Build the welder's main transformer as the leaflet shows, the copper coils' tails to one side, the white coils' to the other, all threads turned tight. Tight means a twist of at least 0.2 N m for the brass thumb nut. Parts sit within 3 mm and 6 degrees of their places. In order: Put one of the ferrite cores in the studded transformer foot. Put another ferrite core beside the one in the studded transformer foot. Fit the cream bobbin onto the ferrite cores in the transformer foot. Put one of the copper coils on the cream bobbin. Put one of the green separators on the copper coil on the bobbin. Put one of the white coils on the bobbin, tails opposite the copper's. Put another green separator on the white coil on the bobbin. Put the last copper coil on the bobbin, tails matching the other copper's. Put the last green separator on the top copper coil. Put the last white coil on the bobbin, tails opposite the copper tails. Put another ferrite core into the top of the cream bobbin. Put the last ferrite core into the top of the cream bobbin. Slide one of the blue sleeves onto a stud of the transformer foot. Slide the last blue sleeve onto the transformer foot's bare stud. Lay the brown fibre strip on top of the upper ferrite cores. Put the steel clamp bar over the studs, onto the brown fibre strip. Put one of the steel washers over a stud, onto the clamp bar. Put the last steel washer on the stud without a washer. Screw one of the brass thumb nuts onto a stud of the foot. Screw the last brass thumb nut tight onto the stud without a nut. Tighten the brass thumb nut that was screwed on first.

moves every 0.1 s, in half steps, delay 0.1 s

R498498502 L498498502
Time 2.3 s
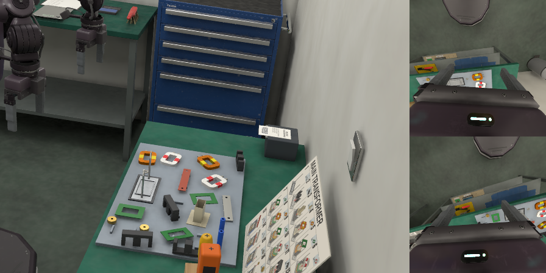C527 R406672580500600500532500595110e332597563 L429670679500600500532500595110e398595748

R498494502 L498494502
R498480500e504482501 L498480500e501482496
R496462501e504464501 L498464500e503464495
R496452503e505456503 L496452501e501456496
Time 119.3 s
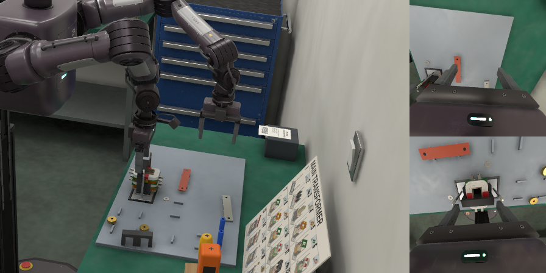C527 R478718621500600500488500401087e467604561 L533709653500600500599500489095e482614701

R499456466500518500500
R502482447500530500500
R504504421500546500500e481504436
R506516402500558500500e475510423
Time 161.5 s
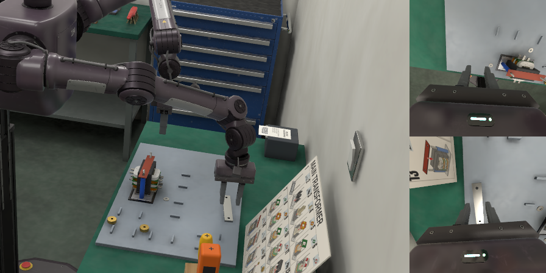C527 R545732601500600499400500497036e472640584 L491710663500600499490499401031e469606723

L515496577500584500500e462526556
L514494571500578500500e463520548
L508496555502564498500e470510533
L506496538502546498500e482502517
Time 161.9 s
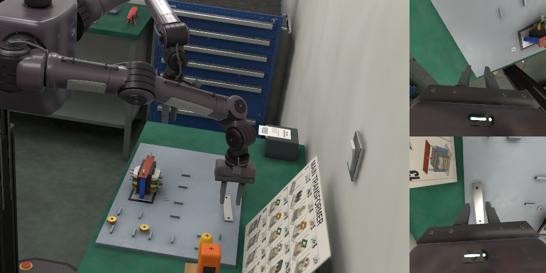C527 R545732601500600499400500497036e472640584 L495709680500600499435499424031e460611737

L503498520502524500500
L501498504
hold
L498498498500500500500
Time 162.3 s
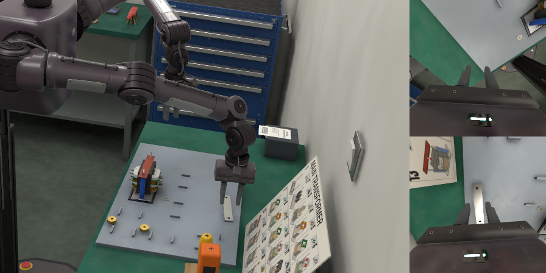C527 R545732600500600499400500497036e472640584 L495709684500600500424500435031e457612740

hold
hold
hold
hold
R491498495 L497498496
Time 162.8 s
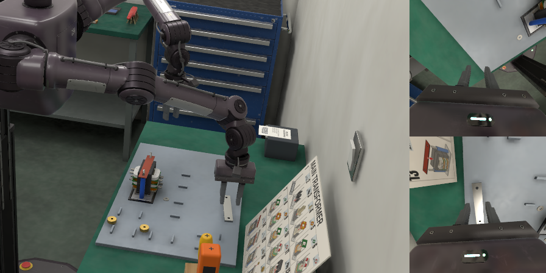C527 R545732601500600499400500497036e472639584 L495709684500600500424500435031e457612740

R489496494
L497498496
hold
hold
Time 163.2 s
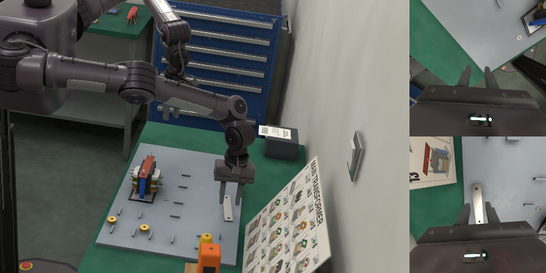C527 R545732600500600499400500497036e472638583 L495709683500600500424500435031e457612740

R493498497
R493500497
R493510497
R493520497502500500500
R493522497
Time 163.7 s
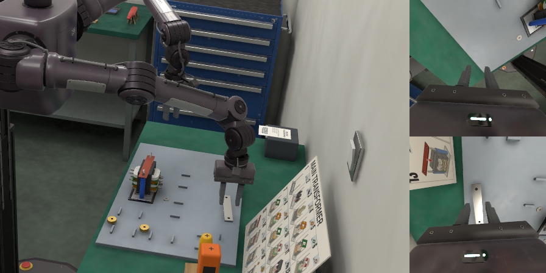C527 R545733600500600499400500497036e472639583 L495709683500600500424500435031e457612740

R494520499
R494520499
R493518497
R493512497
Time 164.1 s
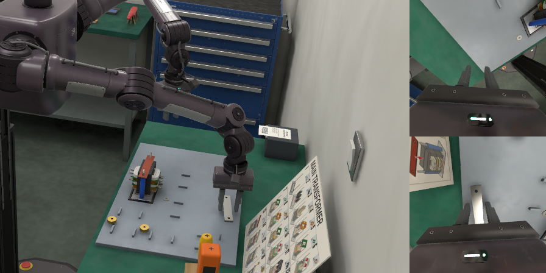C527 R545738600500600500400500497036e471644585 L495709683500600500424500435031e457612740

R493502497
hold
hold
R493496497500500500480
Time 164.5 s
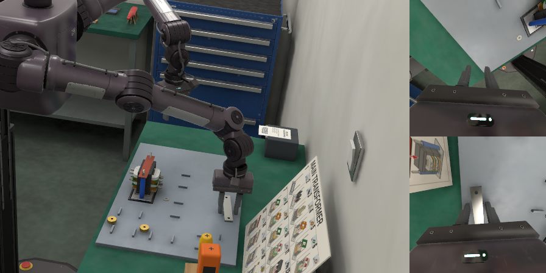C527 R545740600500600500400500497036e471646586 L495709683500600500424500435031e457612740

hold
hold
hold
hold
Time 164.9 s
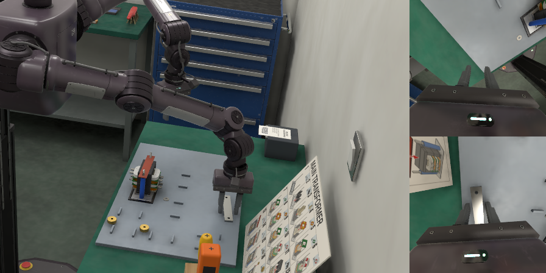C527 R545740600500600500400500497025e471646586 L495709683500600500424500435031e457612740

hold
R492496497
R484484498
R472468500500502500500
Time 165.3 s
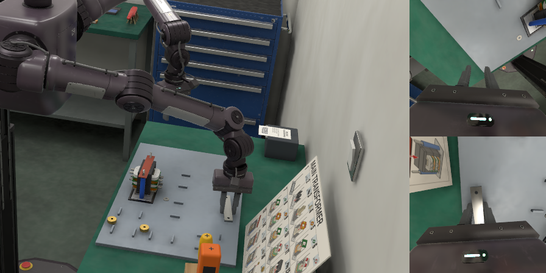C527 R544740600500600500400500497024e471646586 L495709683500600500424500435031e457612740

R450458505500504500500
R433454512500504500500
R424454517
R408456522500504502500
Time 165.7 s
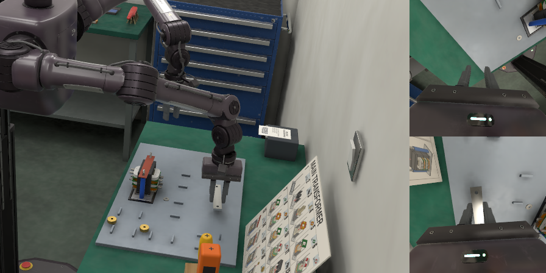C527 R534731602501600500400501500024e473634570 L495709683500600500424500435031e457612740

R395454526500506502500
R389454528500506502500
R389456528500508502500e486466458
R391456526500508502500e486452476
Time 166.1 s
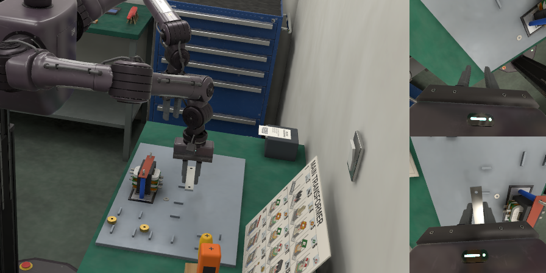C527 R512721608501600500400501504024e471626554 L495709683500600500424500435031e457612740

R388458525500506502500e487454484
R392462524500506502500e489456494
R402470522501506504500e492468501
R429490514501504504500e499492504
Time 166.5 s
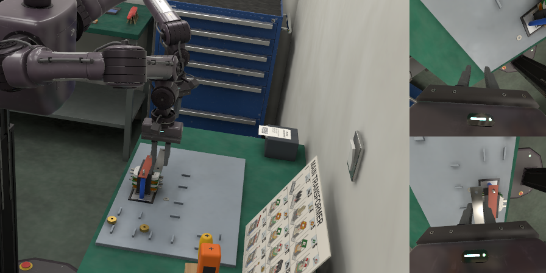C527 R489712614502600500400502509024e468615549 L495709683500600500424500435031e457611740

R457506508e503504504
R478508503500502502500
hold
hold
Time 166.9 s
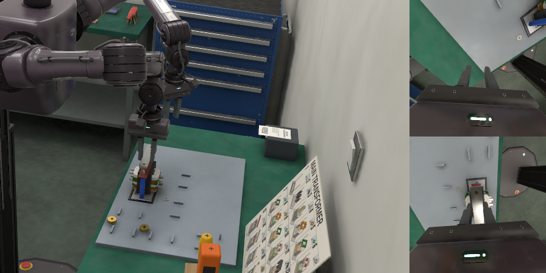C527 R481712616500600500401500511024e467614549 L495709683500600500424500435031e457612740

hold
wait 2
R500500500
hold
hold
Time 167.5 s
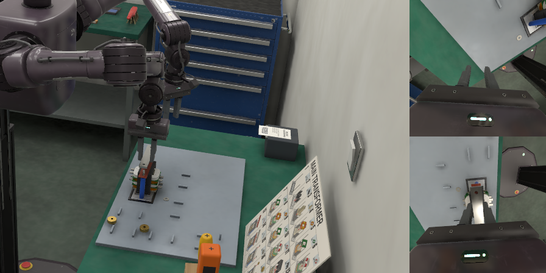C527 R482712616500600500401500511024e467614549 L495709683500600500424500435031e457612740

hold
R500504498
R500512498
R498512498
R498510498
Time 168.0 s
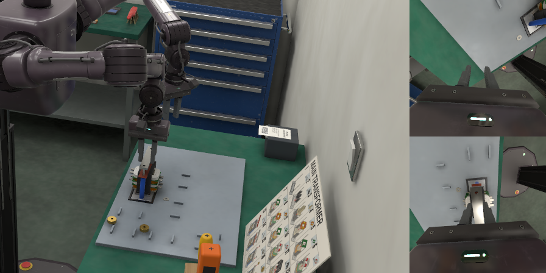C527 R482714616500600500401500511024e468615550 L495709683500600500424500435031e457612740

R498508500
R498508500
hold
hold
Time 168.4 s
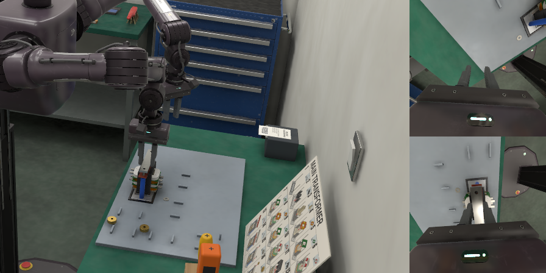C527 R482716616500600500401500511024e468617550 L495709683500600500424500435031e457612740

hold
R498506498
R498514498
R498516498
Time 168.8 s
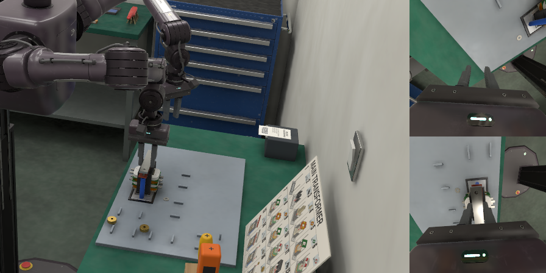C527 R482717616500600500401500511024e468617550 L495709683500600500424500435031e457612740

R498510498
R496504499
hold
R498500498
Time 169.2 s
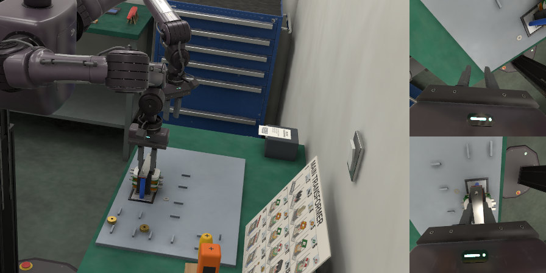C527 R482720616500600500401500511024e469619551 L495709683500600500424500435031e457612740

hold
R498500498500500500510
R498500498500500500507
hold
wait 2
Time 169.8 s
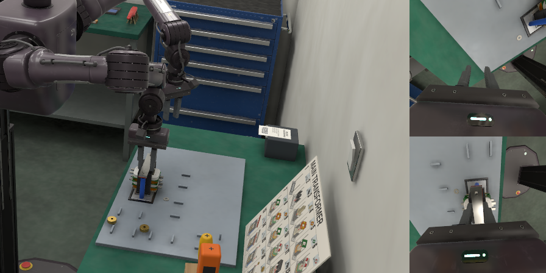C527 R482720616500600500401500511027e469619551 L495709683500600500424500435031e457612740

hold
R498494498
R498474498500498500500
R499454496500496500500
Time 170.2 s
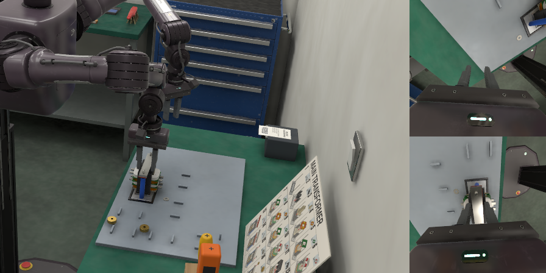C527 R482720616500600500401500511031e469619551 L495709683500600500424500435031e457612740

R505456495500482500500
R513470492500466500500e492472499
R525492488500446500500e494478503
R532510485500426500500e499488506
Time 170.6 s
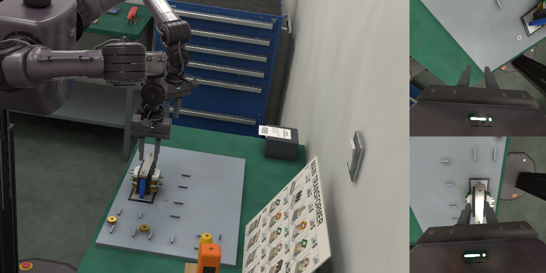C527 R484711615500600500400500497031e467613550 L495709683500600500424500435031e457612740

R536522485502416500500e501494510
R536526485502414500500e502494514
R536530483500414498500
R534534485500418498500
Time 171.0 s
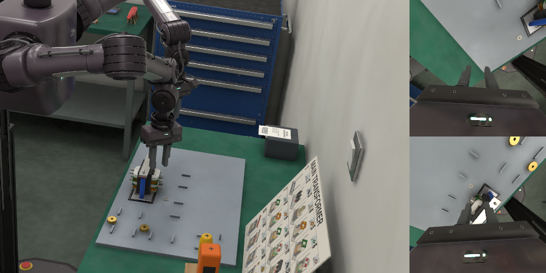C527 R492716612499600500420500440031e467611551 L495709683500600500424500435031e457612740

R527544488500432500500
R519554491502450500500
R509556495502474498500
R501550496500492498500
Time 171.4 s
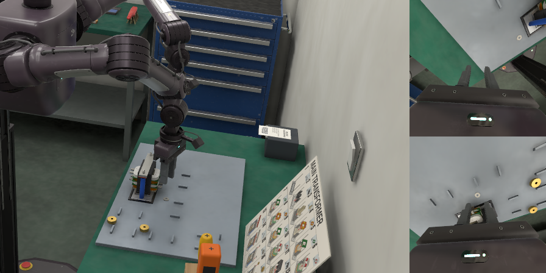C527 R499727610500600500462500407031e469615556 L495709683500600500424500435031e457612740

R498528498
hold
R498500498
hold
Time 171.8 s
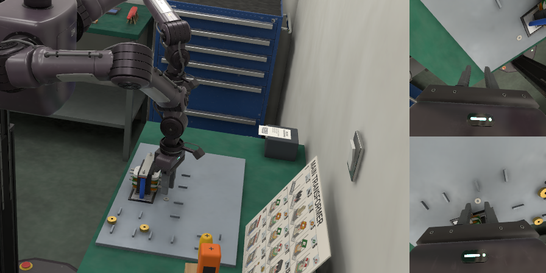C527 R499733610500600500464500407031e470618557 L495709683500600500424500435031e457612740

R497500496500498500500 L498498498
R498502498500484500500
R498506498502470500500
R498510498502466500500e502510502
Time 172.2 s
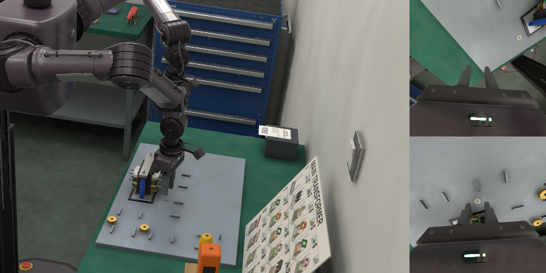C527 R499733609500600500469500405031e470618557 L495709683500600500424500435031e457612740

R498512498500470500500e504518501
R498518498500484500500e505518505
R496522501
R496522501
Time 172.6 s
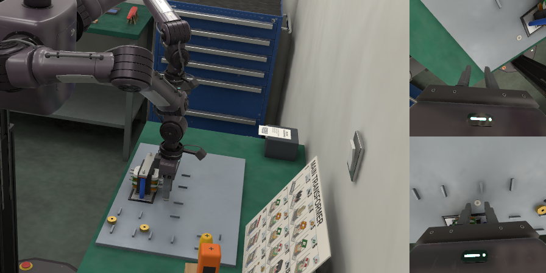C527 R499736609500600500488500401031e471620558 L495709683500600500424500435031e457612740

R500518498
R498512498
hold
hold
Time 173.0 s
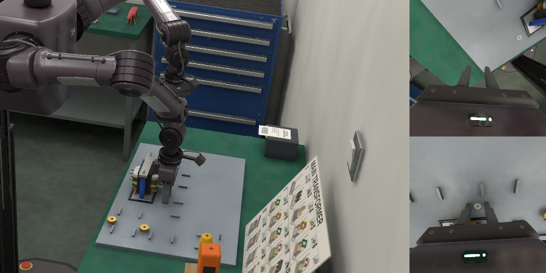C527 R499740610500600500488500401031e471623558 L495709683500600500424500435031e457612740

R498500498500498500479
hold
hold
hold
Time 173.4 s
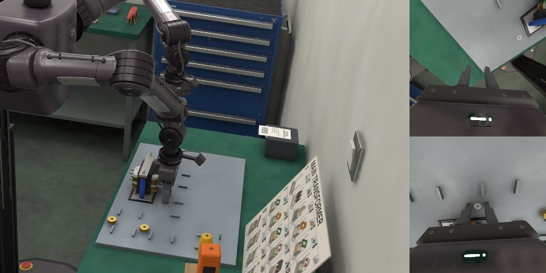C527 R499740610500600500489500401025e472623559 L495709683500600500424500435031e457612740

hold
hold
R498486498500502500493
R498462498
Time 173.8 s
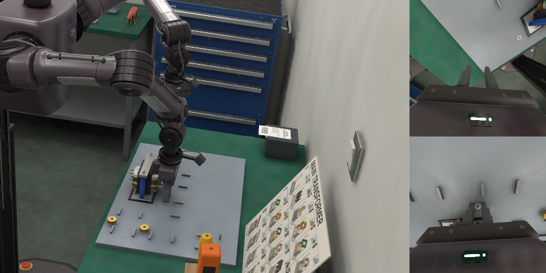C527 R499740610500600500489500401016e472623559 L495709683500600500424500435031e457612740

R494434499
R487412496
R469406494e478440475
R446412492e473442470
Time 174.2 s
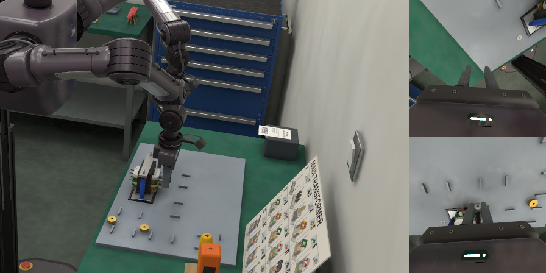C527 R497725609500600500488500401016e469615555 L495709683500600500424500435031e457612740

R434430492500498502500e473454468
R434450492e476466471
R448474491
R469500494
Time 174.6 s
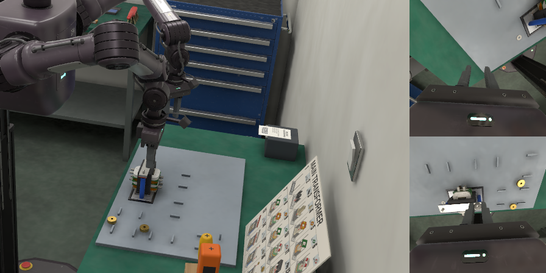C527 R484711608500600500489500401016e463603548 L495709683500600500424500435031e457612740

R486512498
R494510499
hold
hold
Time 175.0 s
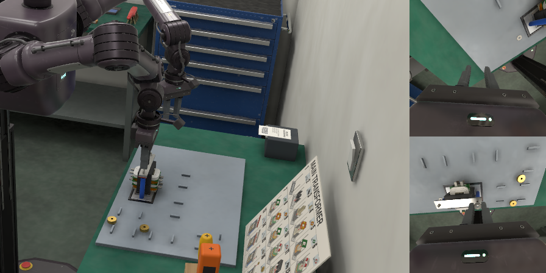C527 R481713607499600500489500401016e463604547 L496709683500600500424500435031e457612740

hold
R498506498
R498512498
R498512498
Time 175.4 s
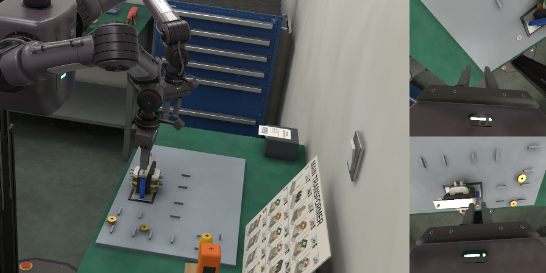C527 R481714607499600500489500401016e463604547 L495709683500600500424500435031e457612740

R498510498
R498510498
R498508498
R498504498
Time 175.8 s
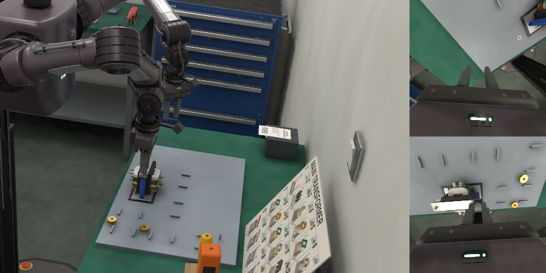C527 R481716607499600500489500401016e464606547 L495709683500600500424500435031e457612740

hold
hold
R498508498
R496514499
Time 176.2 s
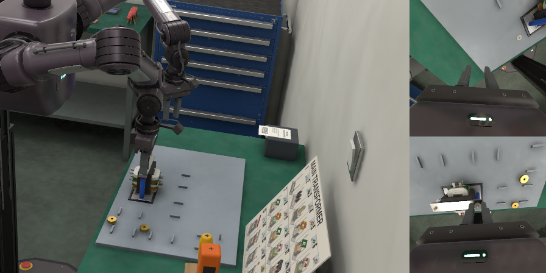C527 R481717607499600500489500401016e464606547 L495709683500600500424500435031e457612740

hold
hold
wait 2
R498500498502500500510
R498500498502500500508
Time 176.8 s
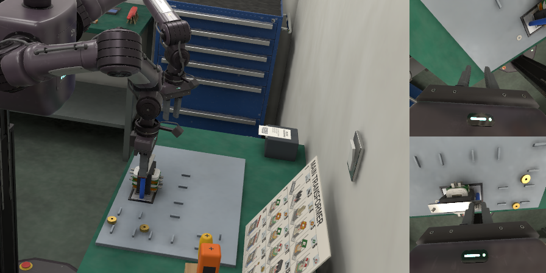C527 R481718607499600500489500401016e464607547 L495709683500600500424500435031e457612740

hold
hold
hold
hold
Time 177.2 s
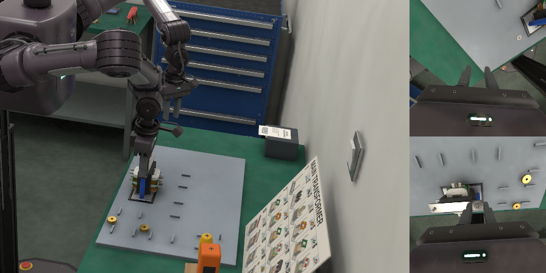C527 R481719607499600501489501401026e464608547 L495709683500600500424500435031e457612740

R500486498 L495508495500502500500
R500462498500502500500 L494526489500504500500
R499450490500510498500 L485540470500512500500e531522479
R500454476500526500500 L473550439500524500500e549526462
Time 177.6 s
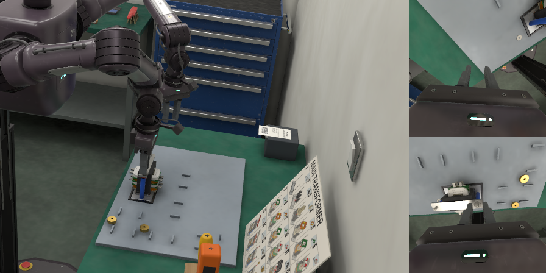C527 R481715607499600501489501401024e463606546 L495712682500600500423500437031e458613739

R504468457500544500500 L465552414500532498500
R505486441500564500500 L461546401500538498500e566524428
R508498430500576500500 L459540399500540500500e563534422
R507502424500582500500e470512448 L459540401500538500500
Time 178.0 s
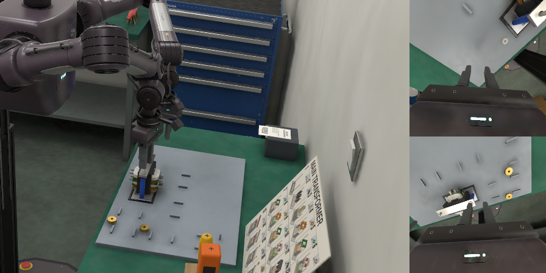C527 R482708599500600501457501410024e458604537 L488723666500600500410500456031e471618727

R507502426500584500500 L463536416500532500500
R507502426498584500500 L473528439500524498500
R507502426498582500500 L483518466498514498500
R508502428500582500500 L494508489498506500500
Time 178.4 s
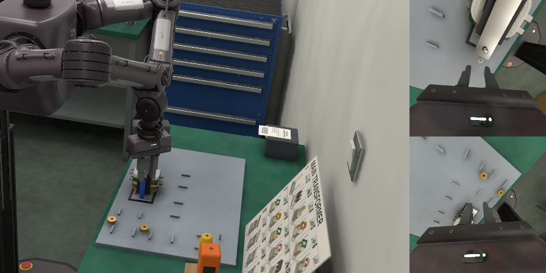C527 R484708582500600501411501453024e450607524 L481731647500600501402500480031e481624710

R507502440500570500500e471514468 L498500500
R505502455498552500500e481506483
R502500473498532500500
R499498490500514500500
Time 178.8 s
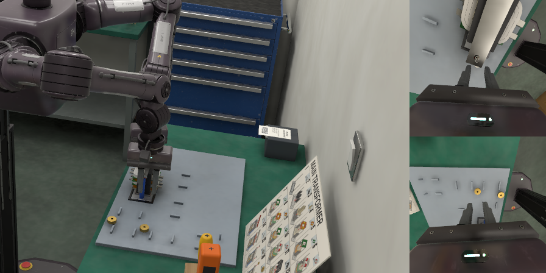C527 R486709568500600500400500505024e443610516 L480732645500600500402500482031e482624709

hold
R498498502
hold
hold
hold
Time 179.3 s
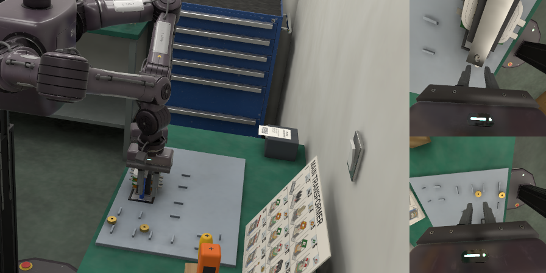C527 R486709567500600500401500511024e441611515 L480732645500600500402500482031e482624709

R499498504 L499500504
hold
hold
hold
L498512500
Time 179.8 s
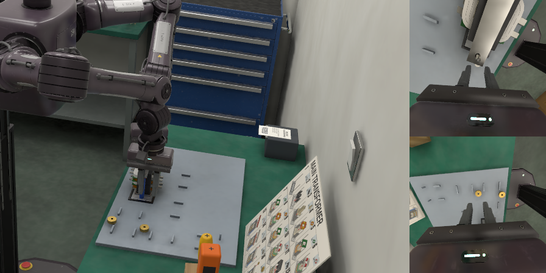C527 R486709567500600500401500511024e442611515 L480733646500600500402500482031e481625709

L498524500
L498526500
L500522500
L498520502
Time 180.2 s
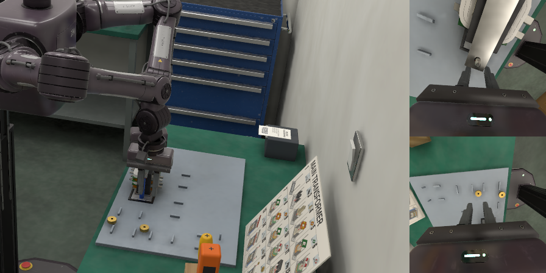C527 R486709567500600500401500511024e442611515 L480737646500600500402500482031e482627708

L498518502
L498510500
hold
hold
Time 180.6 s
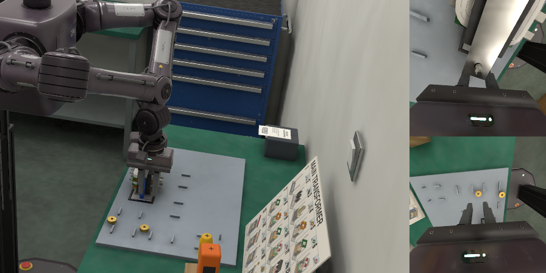C527 R486709567500600500401500511024e442611515 L480740646500600500402500482031e483629707

L498500500500500500479
hold
hold
hold
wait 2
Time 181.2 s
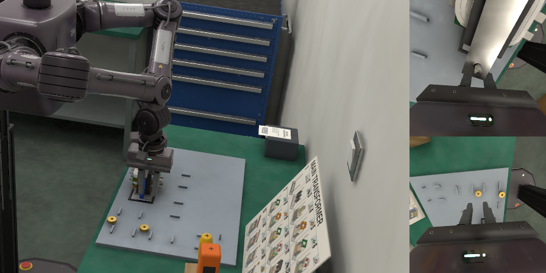C527 R486709567500600500401500511024e442611515 L480740646500600500402500482017e483629707

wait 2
L498496502500500500493
L498472502
L498442500
L498412498500502500500
